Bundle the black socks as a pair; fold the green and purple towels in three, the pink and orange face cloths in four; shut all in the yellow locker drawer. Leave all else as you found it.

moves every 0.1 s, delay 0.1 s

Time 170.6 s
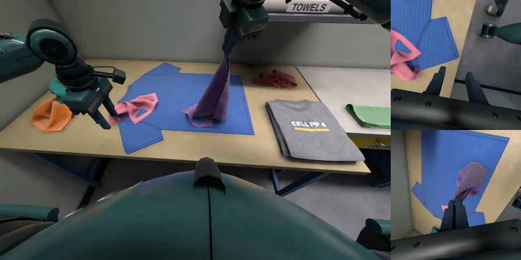C552 R522544358489590543535544417002e591518301 L436582323500600500493500400041e376538279 E504552

R498469493508516503500
R498469494508516504500
R498469493509516504500
R499470493509516504500
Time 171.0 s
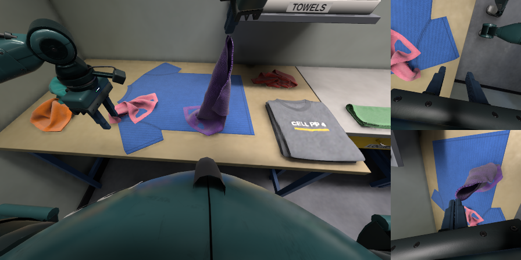C552 R521531355496583555513555418000e589511300 L436582323500600500493500400041e376538279 E504552

R500477494507513503500
R501488497
hold
hold
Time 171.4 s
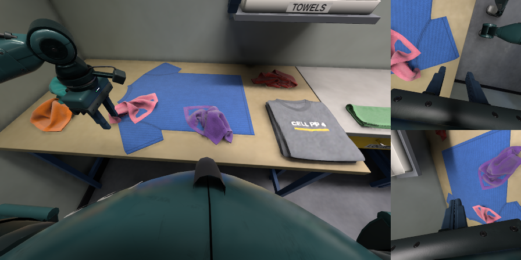C552 R520521353504577563497563423000e587505298 L436582323500600500493500400041e376538279 E504552

R500500500500500500500
hold
R500496500e500496500 L500496500e500496500
R500489500e500489500 L500489500e500489500
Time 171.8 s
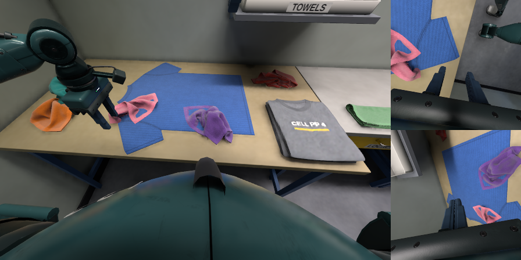C552 R521521353504577563497563423000e587505298 L436582323500600500493500400041e376538279 E504552

R500481500e500481500 L500481500e500482500
R500476500e500477500 L500476500e500478500
R500471500e499474499 L500471500e500475501
R500474500e499476499 L500474500e500476501
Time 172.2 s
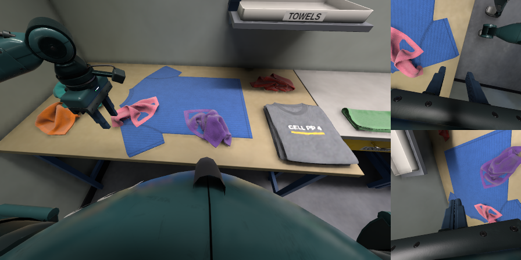C552 R521521353504577563497563423000e586506298 L436582323500600500493500400041e376539279 E504552

R500478500e500479500 L500478500e500478500
R500480500e500479500 L500480500e500479500
R500479500e500479500 L500479500e500479500
R500480500e500480500 L500480500e500480500
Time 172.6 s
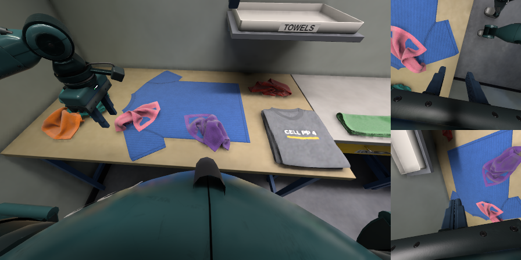C553 R521520353504577563497563423000e586505298 L436581323500600500493500400041e376538279 E504552

R500480500e500480500 L500480500e500480500
R500481500e500480500 L500481500e500480500
R500482500e501481501 L500483500e500480500
R500487500e502484501 L500488500e500483499
